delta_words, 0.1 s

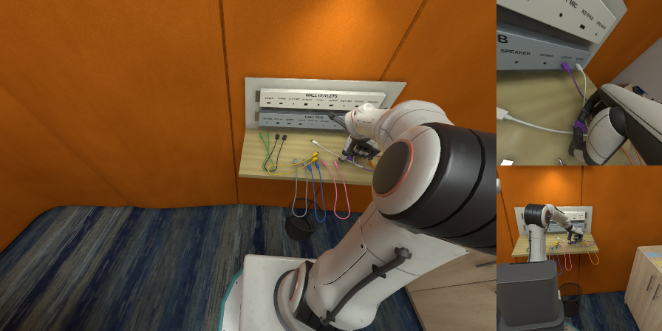R 454 540 530, -2 100 3, 89 0 47, 5, tips 25 47 153, 25 83 157, 9 64 89, -14 60 80, -31 59 72. Base. Camera 1418, 0 74 67, 100 0 0

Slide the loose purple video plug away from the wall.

R up 3 tipaway 0 close 5t501508498i502491496m500500500r500501500l501500500 B500500500
